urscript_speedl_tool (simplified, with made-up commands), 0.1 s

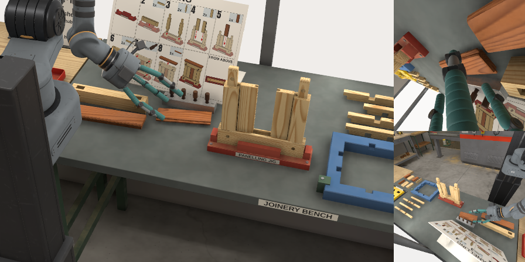R -55 1060 1390, 77 63 -7, -63 78 6, 82. Base. Camera 1914, 2 64 77, 100 -3 0

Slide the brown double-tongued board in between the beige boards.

speedl(in_tool([0.007, 0.041, 0.066, 0.00, 0.00, 0.00]), a=5)
rq_move(92)
set_base([0.000, 0.000, 0.00])
